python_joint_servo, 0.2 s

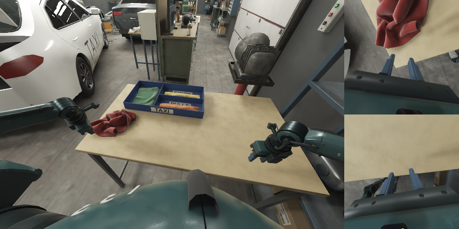R joints 74 65 -100 110 -109 67 45, 412 -304 112, 9 0 -100, 9 -100 1, 40. L joints 57 82 -80 104 59 -61 -9, 424 489 135, 27 22 -94, -61 -71 -35, 37. Torso joints 497. Base. Head 10 45. Camera 109 14 627, 70 12 -71, 17 -98 0
right.servo_j([1.294, 1.127, -1.743, 1.915, -1.911, 1.162, 0.783])
right.gripper.move(0.040)
left.servo_j([0.997, 1.433, -1.401, 1.808, 1.031, -1.062, -0.163])
left.gripper.move(0.037)
torso.move(0.497)
base.move(0.000, 0.000, 0.000)
head.move(0.174, 0.785)

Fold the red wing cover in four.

left.servo_j([0.990, 1.375, -1.388, 1.739, 1.084, -1.085, -0.070])
